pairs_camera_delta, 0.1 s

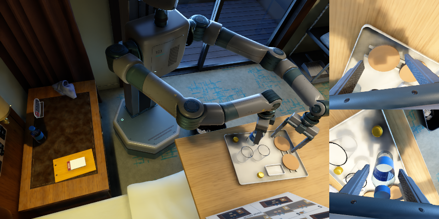R 464 127 1059, 15 64 76, 41 -73 54, 75. L 618 172 1109, -27 68 68, 71 62 -34, 107. Base. Camera 1769, 9 -55 -83

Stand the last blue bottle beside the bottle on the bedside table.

R: position x=+0 y=+3 z=+4 rotation rx=+0.0 ry=+0.1 rz=-0.1 | L: position x=-1 y=+3 z=+3 rotation rx=+0.0 ry=+0.1 rz=-0.1 | base forward=+0 left=+0 turn_left=+0.0
